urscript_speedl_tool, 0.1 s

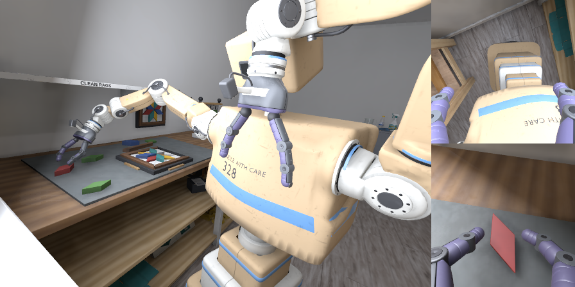R -548 306 722, -28 71 -64, -92 0 40, 49, tips 0 -33 146, 0 32 147. L 77 112 341, 0 100 0, -63 0 78, 126, tips 0 75 146, 0 -74 147. Base. Camera 1145, 3 24 97, 99 -11 0

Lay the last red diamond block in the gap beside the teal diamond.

speedl(in_tool([-0.041, 0.001, 0.045, 0.00, 0.00, 0.00]), a=5) # right
rq_move(156) # right
set_thumb([0.000, 0.000, 0.000]) # right
set_index([0.000, 0.000, 0.000]) # right
speedl(in_tool([0.000, 0.000, 0.000, 0.00, 0.00, 0.00]), a=5) # left
rq_move(0) # left
set_thumb([0.000, 0.000, 0.000]) # left
set_index([0.000, 0.000, 0.000]) # left
set_base([0.000, 0.000, 0.00])
